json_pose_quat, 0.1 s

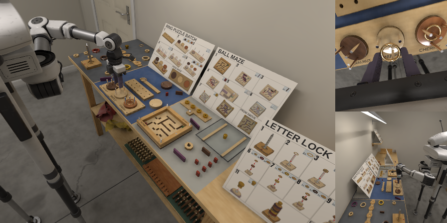R 562 48 94, 0 0 -100, 0 -100 0, 38. Base. Camera 181 -800 696, 49 57 -66, 78 -63 4
{"arm": {"position": [0.562, 0.048, 0.094], "rotation": [0.000, 1.000, 0.000, 0.000], "gripper": 0.038}, "base": [0.000, 0.000, 0.000]}

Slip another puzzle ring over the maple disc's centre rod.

{"arm": {"position": [0.563, 0.048, 0.076], "rotation": [0.000, 1.000, -0.003, 0.000], "gripper": 0.028}}
